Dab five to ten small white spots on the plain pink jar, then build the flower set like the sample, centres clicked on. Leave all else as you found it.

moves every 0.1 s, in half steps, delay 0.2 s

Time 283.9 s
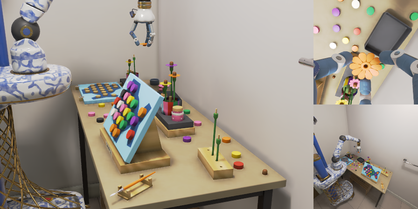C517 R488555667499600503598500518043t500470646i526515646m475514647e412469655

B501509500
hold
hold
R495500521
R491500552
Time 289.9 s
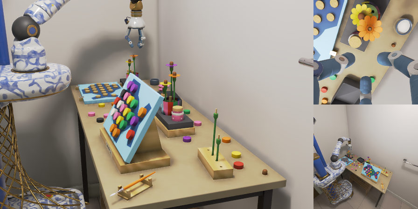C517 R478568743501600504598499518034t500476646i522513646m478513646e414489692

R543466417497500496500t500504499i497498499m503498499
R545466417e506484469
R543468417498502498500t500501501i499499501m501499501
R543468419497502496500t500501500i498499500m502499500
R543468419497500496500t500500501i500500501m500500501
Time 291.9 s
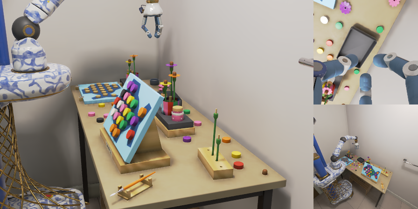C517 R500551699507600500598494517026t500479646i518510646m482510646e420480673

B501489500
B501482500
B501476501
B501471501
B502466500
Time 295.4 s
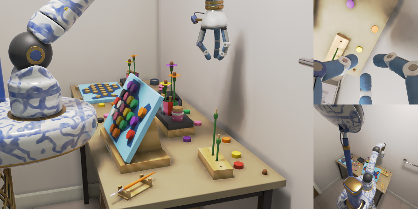C517 R552551557507600500598494519026t500479646i518510646m482510646e472480530

hold
hold
R501500496
R513500476
R526500454
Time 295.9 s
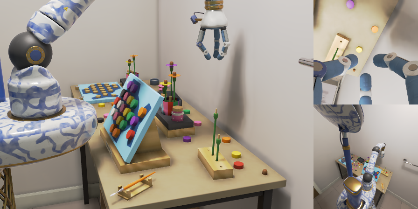C517 R552551558507600500598494519026t500479646i518510646m482510646e472480530

R539500430
R547498413
R551498404
R551500404500502500500
R552500406
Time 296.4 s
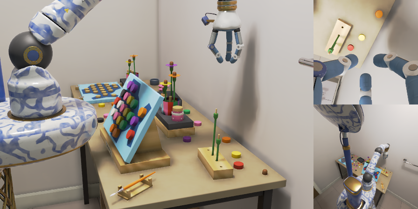C517 R563551538506600500598494519026t500479646i518510646m482510646e479484522

R552500406
R553504404500500498500
R552512408
R544540421500502498500
R534572437
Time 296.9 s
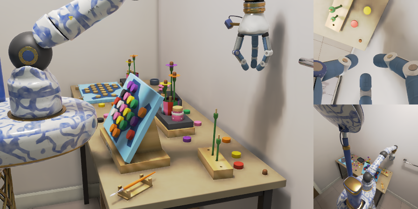C517 R575552514506600500598494518026t500479646i518510646m482510646e489493512

R524590456
R518600469
R511606480
R508606487
R507604489
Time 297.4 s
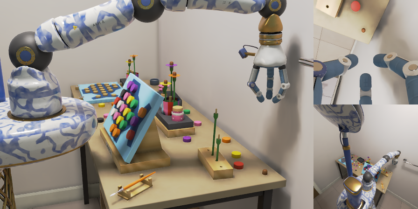C517 R583577500506600500598494518026t500479646i518510646m482510646e498509503

R505608491
R503606495
R502600498
R500582498
R500556500
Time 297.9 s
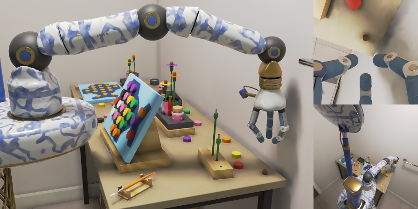C517 R584603498506600500598494518026t500479646i518510646m482510646e501519503

R500528500
hold
R500500500
hold
R500502502
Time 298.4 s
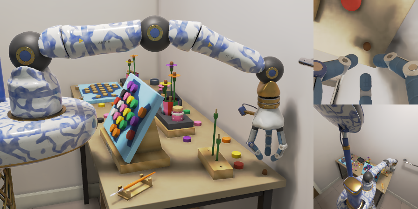C517 R584614498507600500598493518026t500479646i518510646m482510646e502527502

R499520504
R499538506
R501548506
R501548506
R501542504
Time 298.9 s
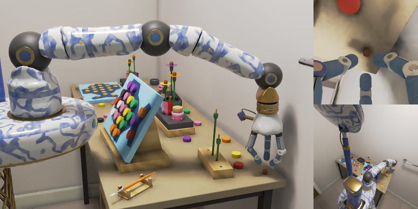C517 R584621499507600500598493518026t500479646i518510646m482510646e503532503

R502534502
R502520500
hold
Rt500499501
hold
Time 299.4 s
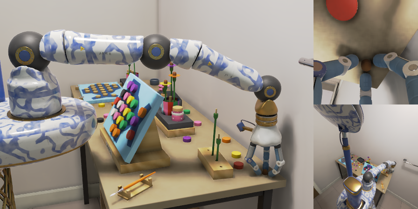C517 R584627500507600500598493518025t500480646i518510646m482510646e503539502

hold
R502504500
R502502500t500500501i498499500m502499500
Rt500503501i496498500m504498500
Rt500504500
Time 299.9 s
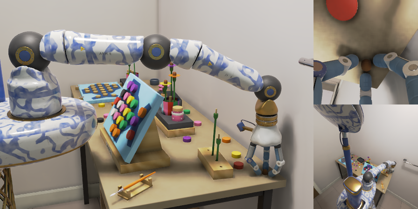C517 R584627500507600500598494518026t500480646i518510646m482510646e503539502

R502502500t500505500i496498500m504498500
Rt500505500i496497500m504498500
Rt500504500i496497500m504498500
Rt500504500i496497500m504497500
Rt500499500i500500499m504497500
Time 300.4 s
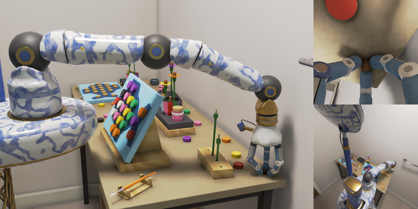C517 R585627500507600500598493518014t500485646i513508647m487508647e503539502

Rt500503499i496497498m504498498
Rt500508496i489494494m510495494
Rt500513494i483491490m515492490
Rt500513493i483491490m515491490
Rt500512494
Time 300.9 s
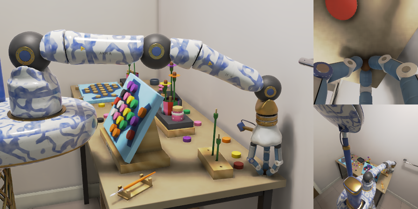C517 R585627500507600500598493518010t500486646i511506646m489506646e503539502

hold
hold
R498476502
R495450507
R485430524
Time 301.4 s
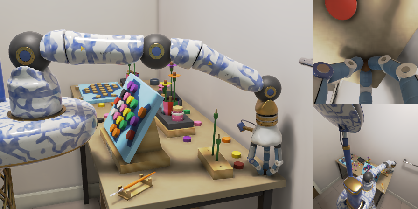C517 R585627500507600500598493518009t500487646i511506646m490506646e503539502

R478418543
R472416558
R467422565
R463428568e468426549
R463430568
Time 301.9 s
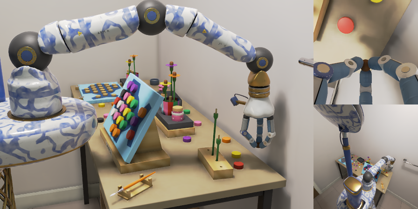C517 R579607510508600500598492518009t500487646i511506646m490506646e500517509

R463430570
R465430569
R465430569
R463428570
R465430567500498502500i485490490
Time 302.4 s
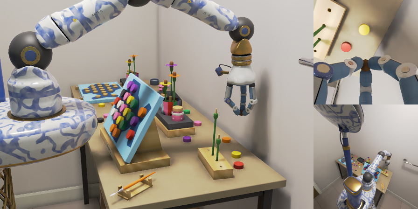C517 R570588529508600500598492518009t500487646i511506646m490506646e490498520

R465430567
R465430569
R465430569
R465432567
R466436563
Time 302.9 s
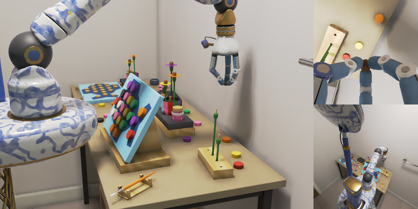C517 R559566550507600500598493518009t500487646i511506646m490506646e478486529

R473448552
R481464537
R491480519
hold
hold
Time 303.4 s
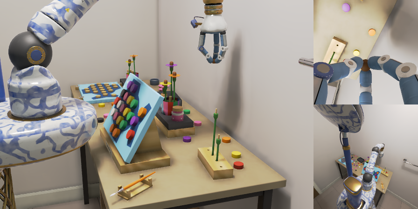C517 R553554562507600500598493518009t500487646i511506646m490506646e473483533

hold
hold
Ri485492491
hold
R502500498
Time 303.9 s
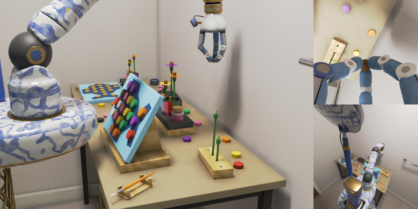C517 R553554562507600500598493518009t500487646i511506646m490506646e473483533

hold
hold
hold
B500501500
B500504500
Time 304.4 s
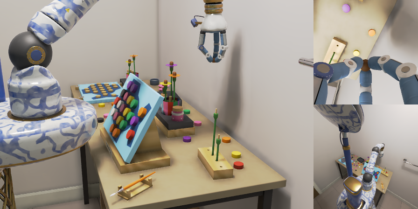C517 R553554562507600500598493518009t500487646i511506646m490506646e473483533

B500508500
B499513500
B499518500
B499522499
B499526499
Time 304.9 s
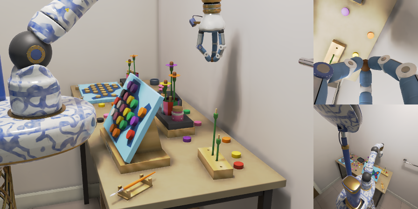C517 R551554566507600500598493518009t500487646i511506646m490506646e472483536

B498529499
B498533500
B498537500
B498540499
B498543499
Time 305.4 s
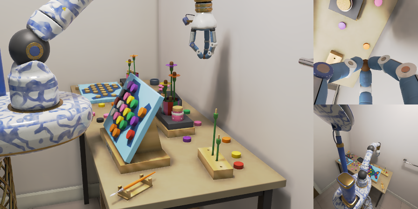C517 R545554583507600500598493518009t500487646i511506646m490506646e465483553

B498545499
B497547499
B497549499
B497552499
R498500502 B498552499
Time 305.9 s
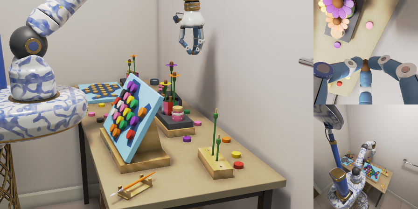C517 R538554603507600500598493518009t500487646i511506646m490506646e459483572

B498554499
B497554499
B497554499
B497553499
B497553499
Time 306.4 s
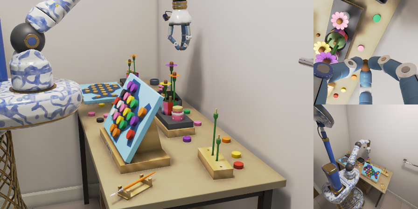C517 R526554633507600500598493517009t500487646i511506646m490506646e447483604

B497552499
B498550499
B498548499
B498546499
B498544499
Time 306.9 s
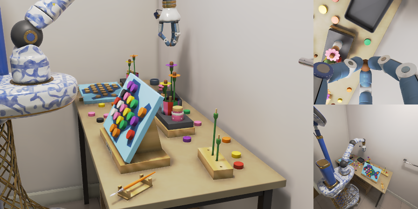C517 R518554656507600500598493517009t500487646i511506646m490506646e439483625

B498542499
B498538499
B498534500
B498531500
B498527499
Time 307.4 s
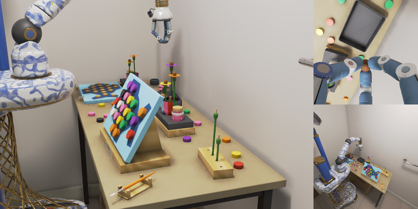C517 R510554679507600500598493517009t500487646i511506646m490506646e430483651

B499523499
B499519500
B499515500
B499510500
B500506500
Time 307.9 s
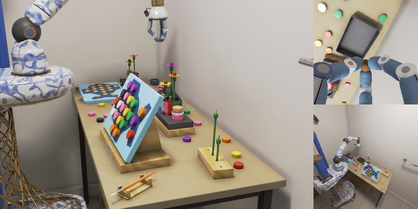C517 R506554689507600500598493516009t500487646i511506646m490506646e426483660

hold
Rt501512493i486491491m514490490
hold
hold
hold
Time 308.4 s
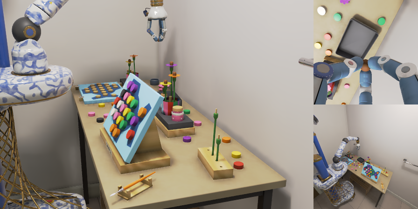C517 R506554691507600500598493516009t500487646i511506646m490506646e425483663

R487500522
R474500548
R462498574
R453498587
R450500594
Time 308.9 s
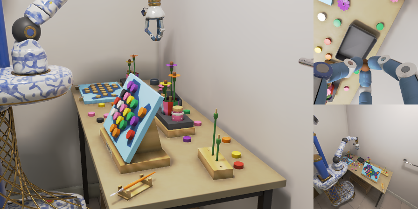C517 R501554701507600500598493516009t500487646i511506646m490505646e423483667

R449500598
R451500598
R450500594
R451500596500500500500
R451500596
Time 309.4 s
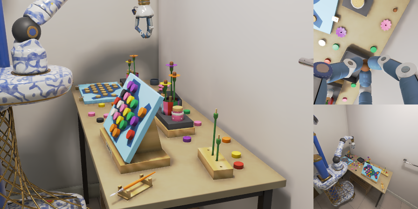C517 R487554727507600500598493516009t500487646i511506646m490505646e418486678

R451510596
R454528589500498500500
R463554570
R475576550
R485572526
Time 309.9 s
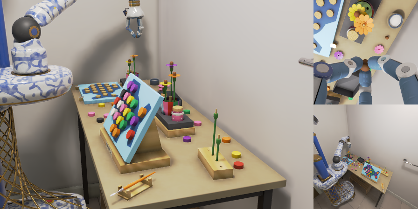C517 R475559750507600499598493517009t500487646i511506646m490505646e416497689

R495554511
R498528502
R500508500
hold
hold
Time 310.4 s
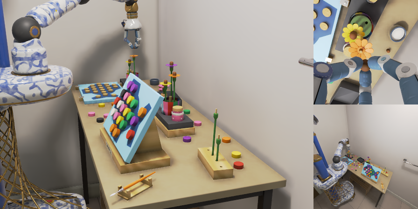C517 R473573755507600500598493517009t500487646i511506646m490505646e415503694

hold
R496514499
R492530497
R492530497t501513494m514491492
R495522497
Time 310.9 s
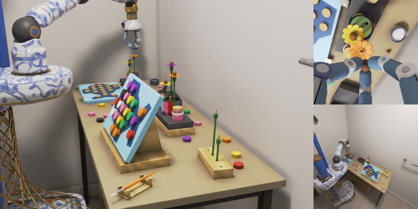C517 R472576755507600500598493517009t500487646i511506646m490505646e414503694

R498518498
R500516498
R500516498
R500514500
R500508500
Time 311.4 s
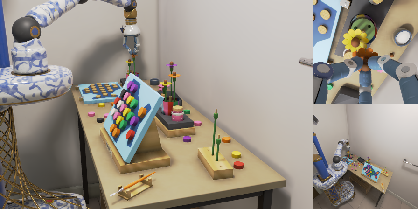C517 R471581754507600500598493517009t500487646i511506646m489506646e414503695

hold
hold
hold
hold
hold
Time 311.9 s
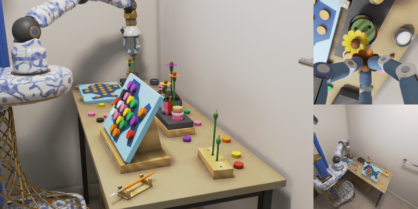C517 R471582754507600500598493517009t500487646i511506646m489506646e414503695

R500500500
hold
hold
hold
R500500500t501513493i486492492m515491490
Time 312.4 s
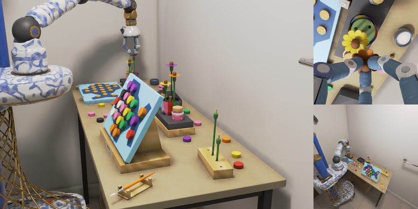C517 R471582755507600500598493517009t500487646i511506646m489506646e414503695

hold
hold
hold
Rt501509496i490494495m510493494
Rt500503499i497498499m503498499
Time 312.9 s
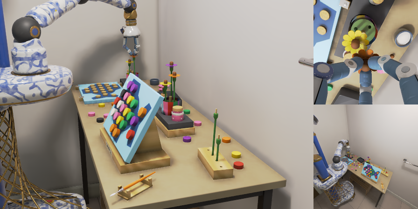C517 R471582755507600500598493517009t500487646i511506646m490506646e414503695

R502502500t500499500i501500500m499500500
Rt500499500i501501500m499501500
Rt500498499i502501499m499501499
Rt500498500m498501500
Rt500496500i503502500m497501500
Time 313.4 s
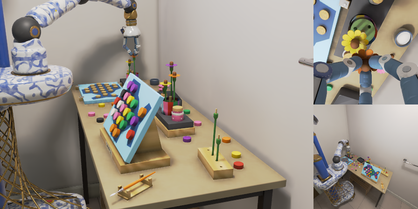C517 R471582755507600500598493517013t500485646i513507647m488507647e414503695

Rt500497500
Ri502501500m498501500
hold
Rt500499500
hold
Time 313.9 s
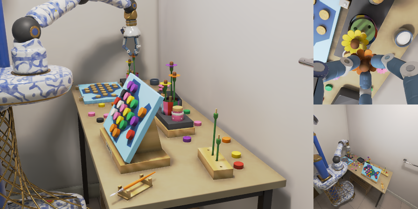C517 R471582755507600500598493517019t500482646i515508646m485508646e414503695

hold
hold
hold
Rt500501500
hold
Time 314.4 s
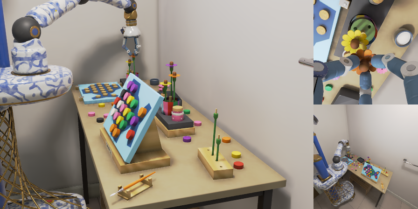C517 R471582755507600500598493517020t500482646i516508646m485508646e414503695

hold
hold
R499484496499500508500
R499470494500500514500t500500501i499500501m502499501
R499478496501500510500t500503501i497499501m503498501
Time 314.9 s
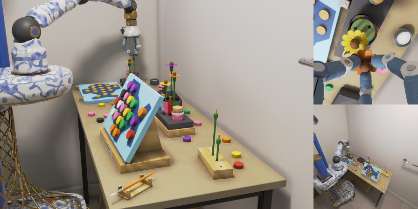C517 R471582755506600500598494517019t500483646i516508646m485508646e414503695

Ri496498500m504498500
Rt500504501i495497500m505497500
Rt500505500i495497500m505497500
Rt500505500i496498500m505498500
Rt500506500i495497500m505497500
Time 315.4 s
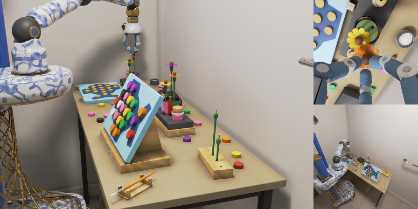C517 R471578754500600500599500517009t500487647i511506647m490506647e417505694

Rt500505500i495497500m505497500
R500500500t500505500i495497500
R500508500t500506497i492496496m508495495
R500516500t500506497i493496496m507496496
R500520500t500506497m508496496
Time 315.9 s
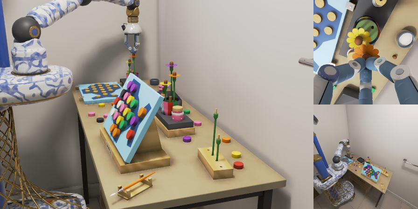C517 R471579754500600500599500517000t500492648i507504648m494504648e417505694

R500522500t500508497i491495495m510494495
R502522500498500502500
Rm511493494
hold
hold
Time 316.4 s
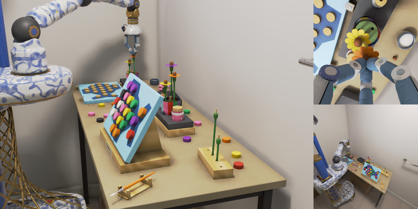C517 R471580754500600501599500517000t500493647i507506648m494504648e417506694

hold
hold
R500498500
R501474496t500506498i493495496m507495496
R507448479500492500500t500502499i498498499m502498499
